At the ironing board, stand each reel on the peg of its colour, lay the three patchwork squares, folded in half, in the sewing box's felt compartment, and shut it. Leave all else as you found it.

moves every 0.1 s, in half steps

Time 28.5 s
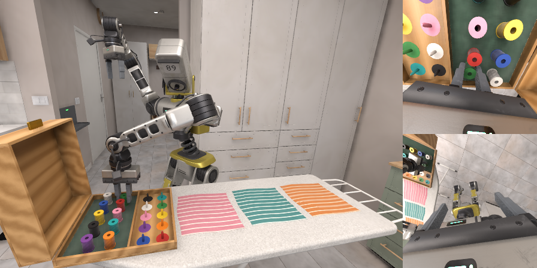C515 R401494469500600500425500566110e393467535 L434600392500600500400500495024e500516389

L500456500
L500458500
L502462500
L506468499500502500500
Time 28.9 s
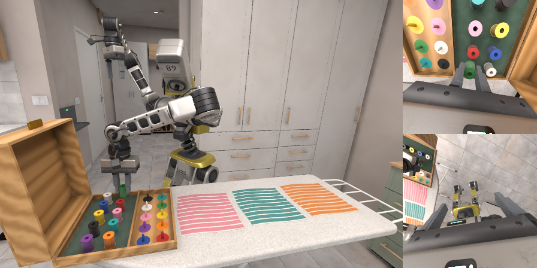C515 R401494469500600500425500566110e393467535 L434591392499600500400499495024e502512390

L514478500500514500500
L520486499500528500500
L526494501502532500500
L530498500502534498500
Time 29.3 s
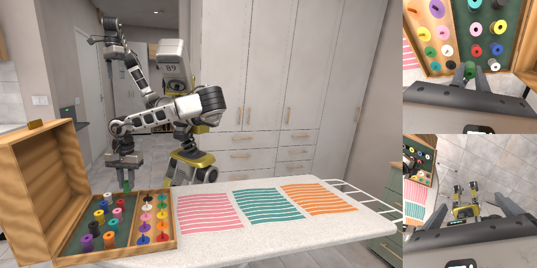C515 R401494469500600500425500566110e393467535 L438587392499600501401499512024e508511389

L530500500500534498500
L530500500500534500500e530498500
L530500500500534500500
L530500500500534500500
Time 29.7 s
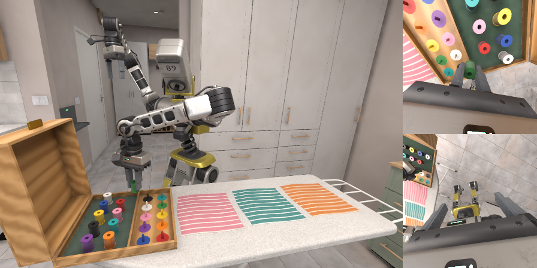C515 R401494469500600500425500566110e393467535 L445587392500600501407500537024e514511389

L530502500500534500500
L530500500500534500500
L530500500500532500500
L530500500500532500500
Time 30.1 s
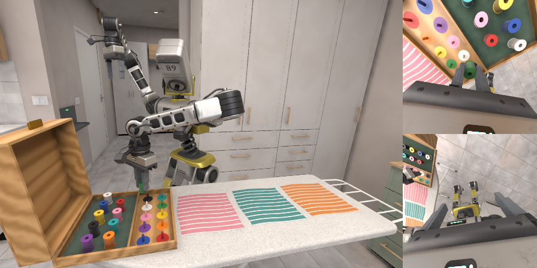C515 R401494469500600500425500566110e393467535 L452587392500600501420499560024e521513389

L530500500500534500500
L530500500500534500500
L530500500500534500500e529502506
L530500500500534500500
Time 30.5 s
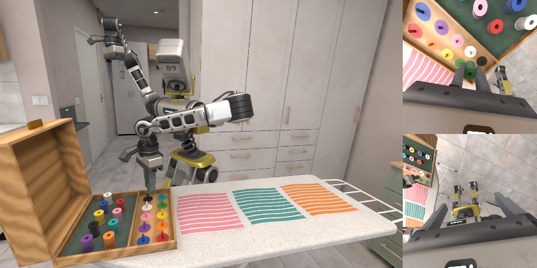C515 R401494469500600500425500566110e393468535 L458587392500600501438499579024e529515390

L530500500500534498500
L530500500500534498500
L526502499500532500500
L522506499500530500500
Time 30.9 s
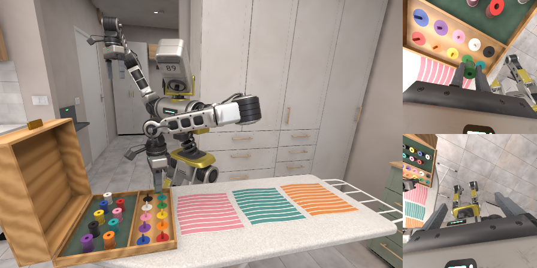C515 R401494469500600500425500566110e393468535 L465587392500600501460499592024e535517392

L516512500500520500500
L510516501
L504520501
L502520500
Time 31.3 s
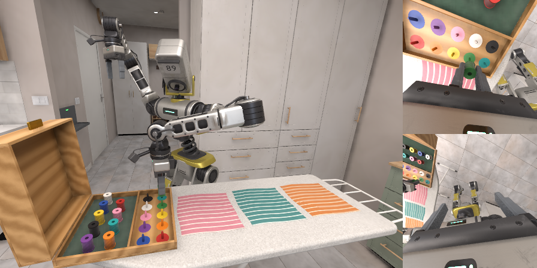C515 R401494469500600500425500566110e393468535 L467590392500600501469499595024e537519392

L500514500
hold
L500500500
hold
L500500500
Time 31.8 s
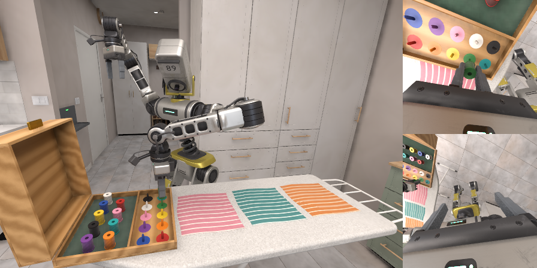C515 R401494469500600500425500566110e393468535 L467592392500600501469499595024e537520392

L500504500
L498506498498500500500
L498508498
L500508500
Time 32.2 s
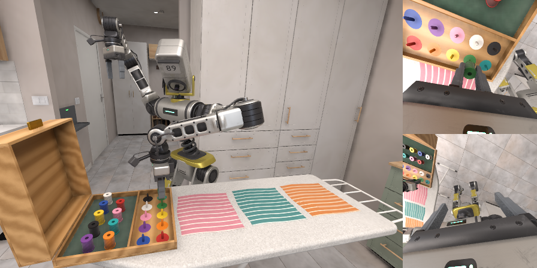C515 R401494469500600500425500566110e393468535 L467593392500600500469500595024e537520392

L500510500
L500510500
L500510500
L500510500
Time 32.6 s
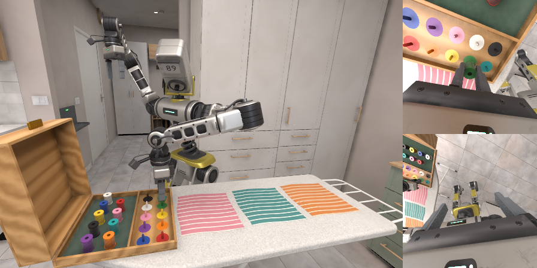C515 R401494469500600500425500566110e393468535 L467596392500600500469500595024e536521391

L500512498
L500512498
L500512500
L500510502
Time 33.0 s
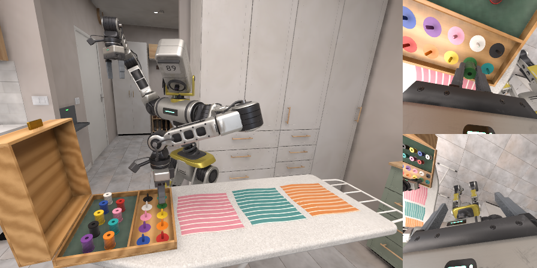C515 R401494469500600500425500566110e393468535 L467598392500600500469500595024e536521391

L500510500
L500510500e500514498
L500512500e502516498
L500510500500500502500e504512499
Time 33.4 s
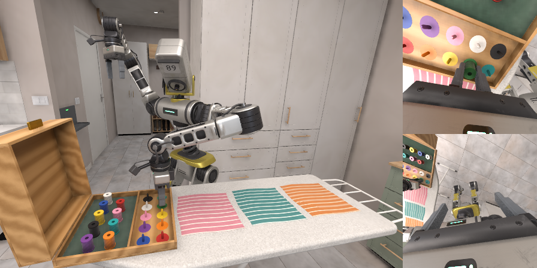C515 R401494469500600500425500566110e393467535 L467601392500600500468500595024e536524391

L500506500
hold
hold
L500500500
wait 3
L500500500500500500510
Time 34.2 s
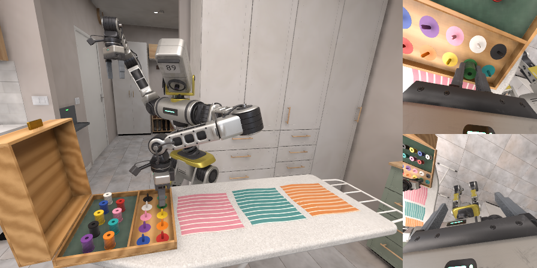C515 R401494469500600500425500566110e393467535 L467601392499600500469500595024e536524391

hold
hold
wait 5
L500484500
L498468500
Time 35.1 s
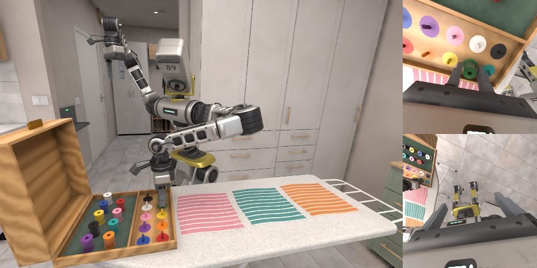C515 R401494469500600500425500566110e393467535 L467600392499600500469500595034e536524391

L494464499
L486468498
L471476494498502502500
L459488491499504504500
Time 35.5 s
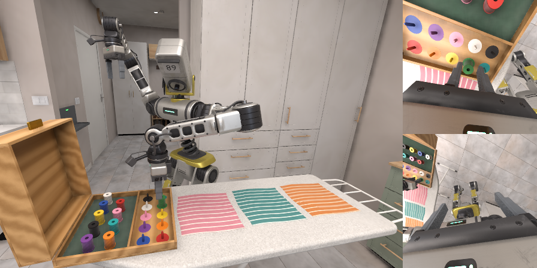C515 R402494469500600500425500566110e393467535 L465593391499600500469500595034e535522391

L448496489499504506500
L442498488499504508500
L440500486499504506500
L440500486497504506500e451492492
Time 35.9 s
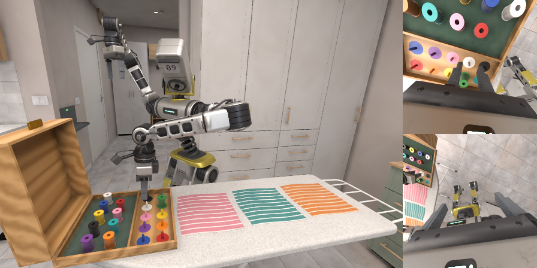C515 R401494469500600500425500566110e393467535 L451592388494600499472500596034e525521388

L440500486497504508500e451494494
L440500488497504508500e455498496
L446504489499504506500e459502497
L454506490499502506500e466504499
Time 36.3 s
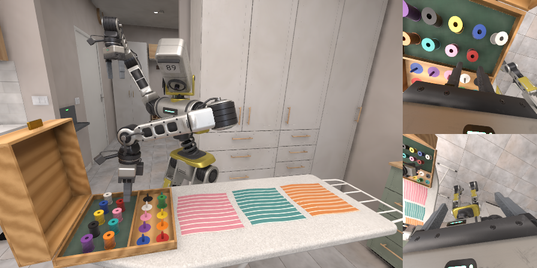C515 R401494469500600500425500566110e393467535 L438593385489599497475500597034e514520387

L467512492
L479520497498502502500
L492524499
L498526498
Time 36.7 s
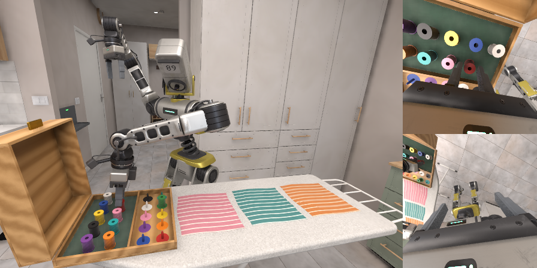C515 R401494469500600500425500566110e393467535 L433596384487599497476500597034e510522387

L500524498
L502520500
L500512500
hold
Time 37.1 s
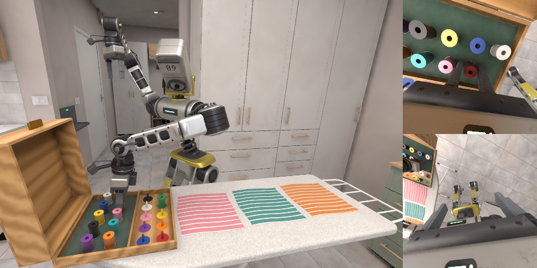C515 R401494469500600500425500566110e393467535 L433601384487599497476500597034e509524387

L500500500
hold
L502500500500500500486
hold
L500500500
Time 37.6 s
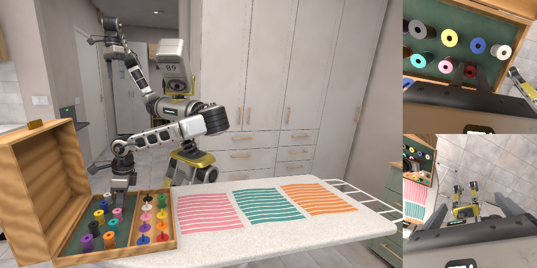C515 R401494469500600500425500566110e393467535 L434601384487599497476500597025e509524387

hold
hold
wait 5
L500486500
L500472500
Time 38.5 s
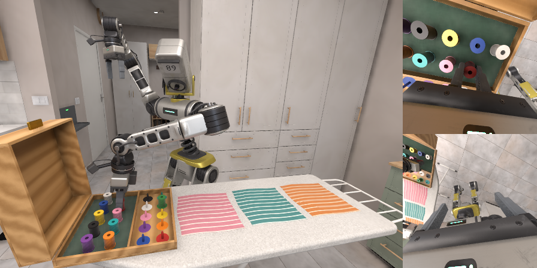C515 R401494469500600500425500566110e393467535 L433599384487599496476500597025e510524387

L500466500
L500468500
L498468500
L500468500e504478503
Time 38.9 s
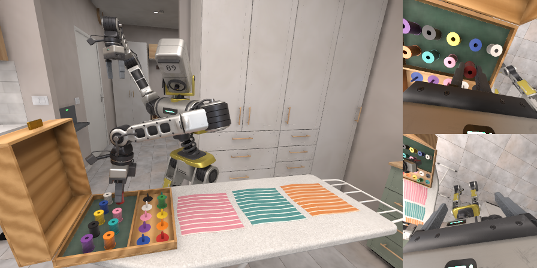C515 R401494469500600500425500566110e393467535 L433592384487599497476500597025e511521387

L505470495
L513476490
L526484482
L537490477
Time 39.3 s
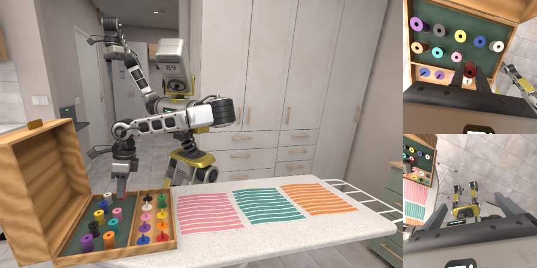C515 R401494469500600500425500566110e393467535 L436587382487599497476500597025e514518387

L544496470
L552498465500498500500
L556500462
L554500463
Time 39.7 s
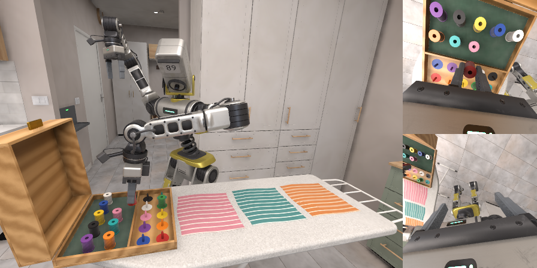C515 R401494469500600500425500566110e393467535 L448586375487599497475500597025e525520388

L554500463
L554500463e544504510
L554500465e544504512
L554502465e542508513
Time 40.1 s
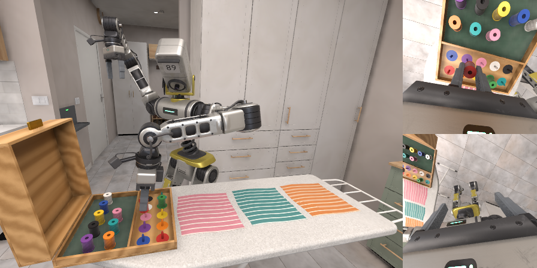C515 R401494469500600500425500566110e392467535 L459586367487599497475500597025e535522391

L554500463e538506513
L552500463
L548502467
L541504474500500500500
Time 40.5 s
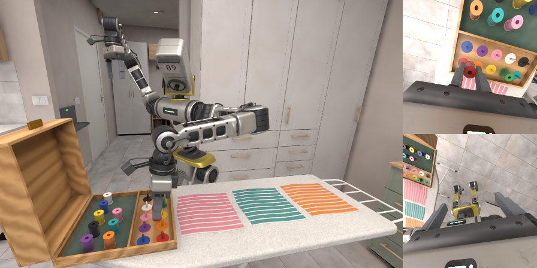C515 R401494469500600500425500566110e393467535 L471587359487599497475500597025e542524393

L530508480
L519510487
L507512495
L502516500
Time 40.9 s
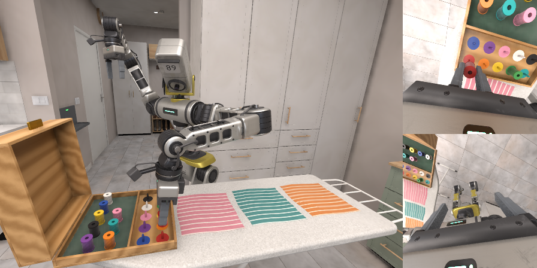C515 R401494469500600500425500566110e393467535 L476589356487599497475500597025e545525394

L500516500
L498514500
L498508500
hold
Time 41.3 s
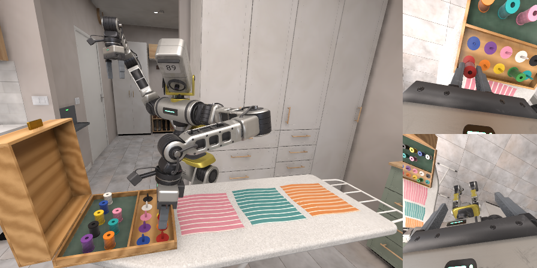C515 R401494469500600500425500566110e393467535 L475592356487599497475500597025e544526394

L500500500
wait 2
L500504500
L500506498
L498508498
L498508498
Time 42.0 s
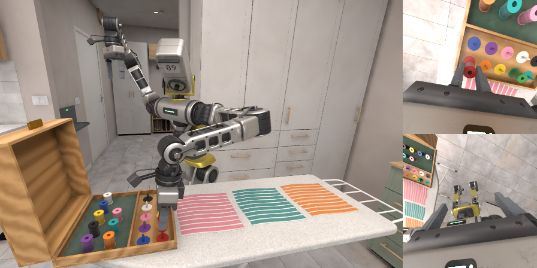C515 R401494469500600500425500566110e393467535 L475593356487599497475500597025e544526394

L500510500
L500510500
L500512500
L500512500
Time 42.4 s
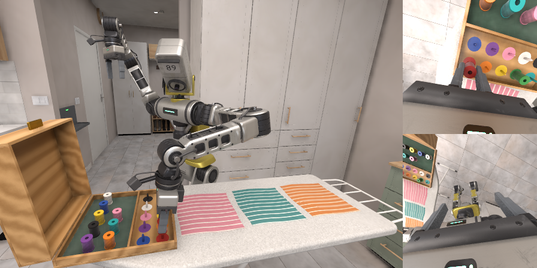C515 R401494469500600500425500566110e393467535 L475595356487599497475500597025e544527394

L500510500
L498510500
L498512500
L500512500
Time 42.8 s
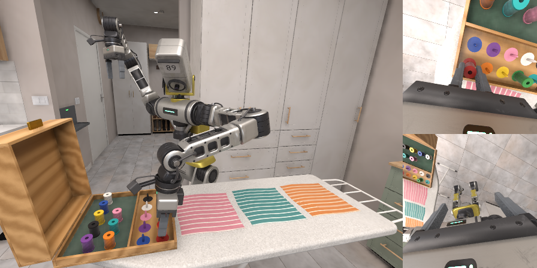C515 R401494469500600500425500566110e393467535 L475598356487599497475500597025e543528393

L502510500
L500510500
L500512500
L500512500
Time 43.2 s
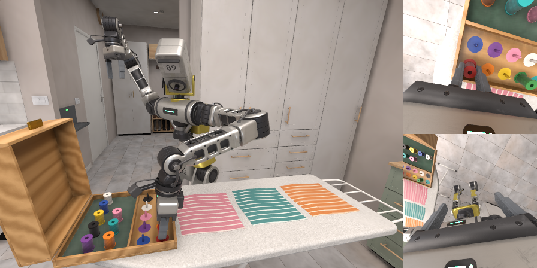C515 R401494469500600500425500566110e393467535 L475600356487599497475500597025e543528393

hold
hold
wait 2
L500502500500500502510
L500502500500500502509
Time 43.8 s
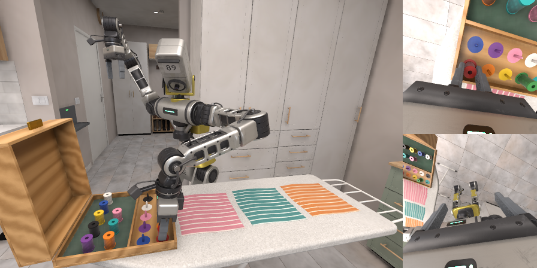C515 R401494469500600500425500566110e393467535 L475601356486599497475500597035e543528393

hold
hold
hold
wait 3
L500482500
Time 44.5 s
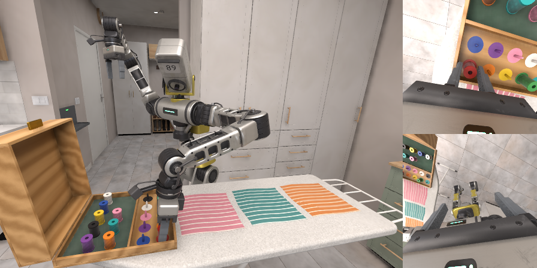C515 R401494469500600500425500566110e393467535 L475601356486599497475500597034e543529393

L498464500
L494460499
L486468498
L471478494e472482490
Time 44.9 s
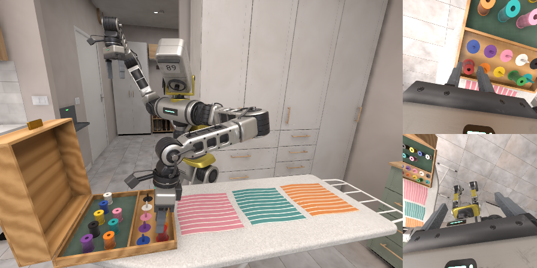C515 R402494469500600500425500566110e393467535 L473593356486599497475500597034e543527393

L459488491
L448494487500500498500
L444498485
L440500488
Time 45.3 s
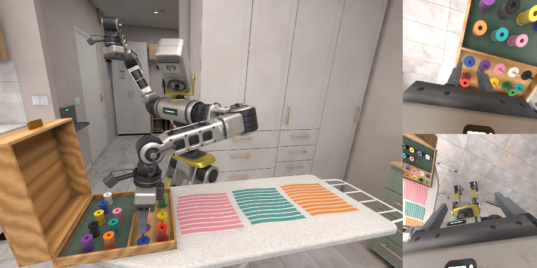C515 R401494469500600500425500566110e393467535 L463592353487599497475500597034e532524389

L440500488
L440500486
L442502486
L448504489
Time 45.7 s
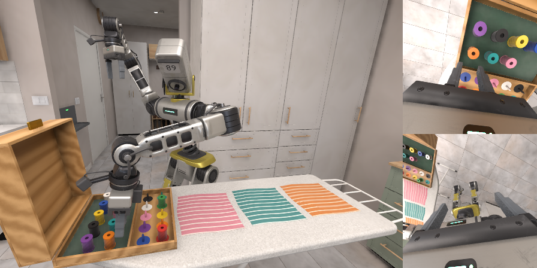C515 R401494469500600500425500566110e393467535 L448592350487599497475500597034e518524387

L454506490
L467514492
L481520494e476506499
L492524497500500500500e486506500
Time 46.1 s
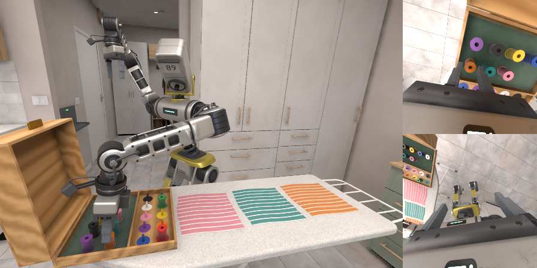C515 R401494469500600500425500566110e393467535 L442595348487599497475500597034e510526386

L498526498e492508499
L500524500
L500520500
L500512502
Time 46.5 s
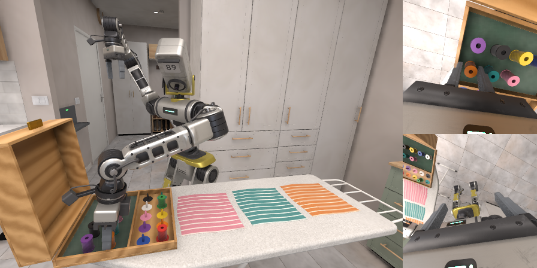C515 R401494469500600500425500566110e392467535 L442600348487599497475500597034e509528386

L500504500
hold
hold
L500500500500500500486
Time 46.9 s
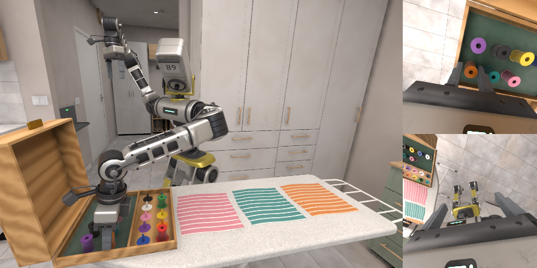C515 R401494469500600500425500566110e392467535 L442600348487599497475500597034e509528386

hold
hold
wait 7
L500482500
L500464500
